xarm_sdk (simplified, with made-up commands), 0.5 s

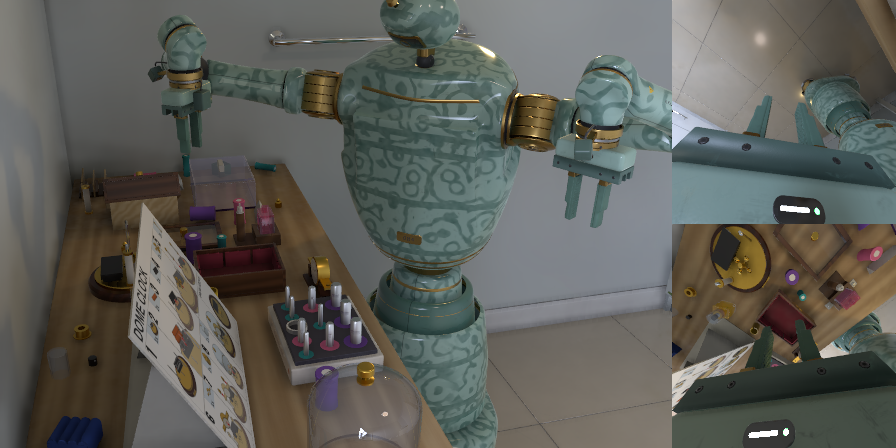R 420 -389 1035, -1 1 -100, -100 -6 1, 32. L 428 382 1035, 1 0 -100, -35 -94 0, 34. Base. Camera 1548 463 1493, -82 -38 -42, -43 90 1
right.set_servo_cartesian([420.3, -389.3, 1035.1, 179.5, 0.5, -86.4])
right.set_gripper_position(247)
left.set_servo_cartesian([428.4, 381.5, 1035.0, -179.9, -0.6, -20.3])
left.set_gripper_position(260)
base.move(0.0, 0.0, 0.0)

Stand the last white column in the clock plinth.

right.set_servo_cartesian([394.1, -487.4, 1018.5, 179.5, 1.2, -120.7])
left.set_servo_cartesian([428.0, 381.2, 1035.3, -179.9, -0.6, -20.3])
base.move(0.0, -0.1, 0.0)
